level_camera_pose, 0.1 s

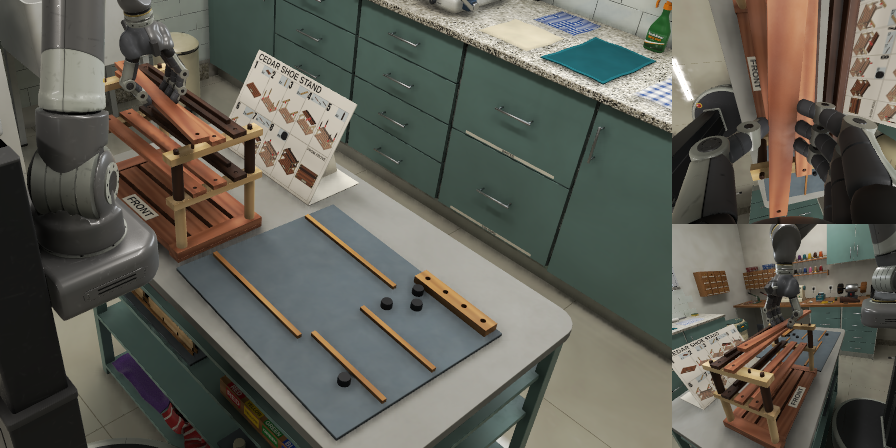R -352 775 1525, 13 99 9, 81 -16 56, 33, tips 0 -31 176, 30 25 178, 0 25 178, -30 25 178. Base. Camera 1131, 4 59 81, 100 -8 0
R412694631513599509581484556033t500500500i500500500m500500500r500500500 B500500500

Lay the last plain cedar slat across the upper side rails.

R404697636511599510575485564018t500521493i500489497m500488497r500489497
